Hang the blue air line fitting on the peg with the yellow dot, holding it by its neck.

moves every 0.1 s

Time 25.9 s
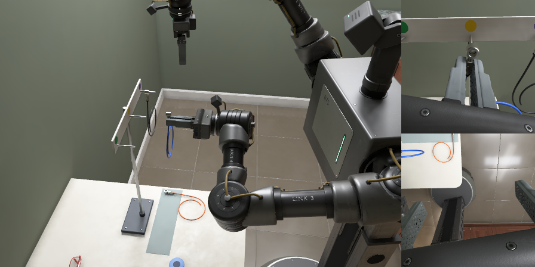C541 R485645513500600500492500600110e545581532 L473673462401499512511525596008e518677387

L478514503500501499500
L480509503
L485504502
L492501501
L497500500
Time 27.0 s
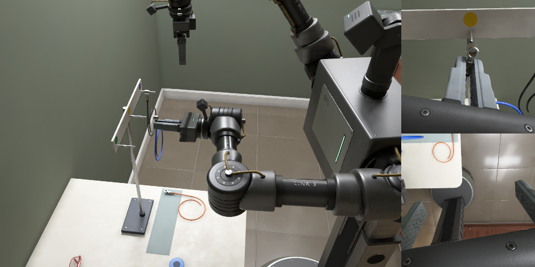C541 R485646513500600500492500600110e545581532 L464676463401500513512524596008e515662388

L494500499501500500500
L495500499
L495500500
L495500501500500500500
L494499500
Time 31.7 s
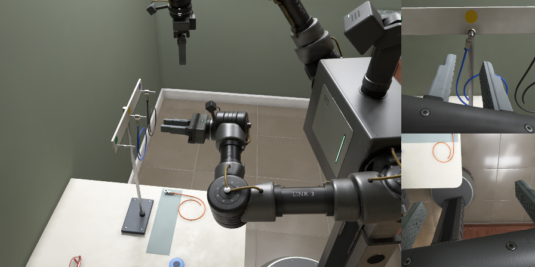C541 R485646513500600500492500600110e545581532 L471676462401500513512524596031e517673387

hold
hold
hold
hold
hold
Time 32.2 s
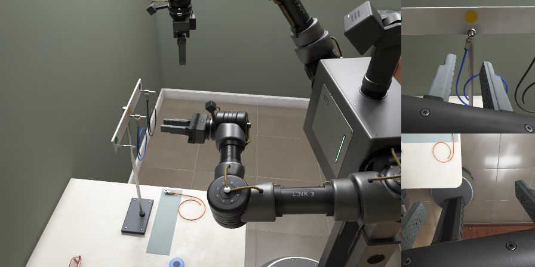C541 R485646513500600500492500600110e545581532 L471676462401500513512524596031e517673387

done
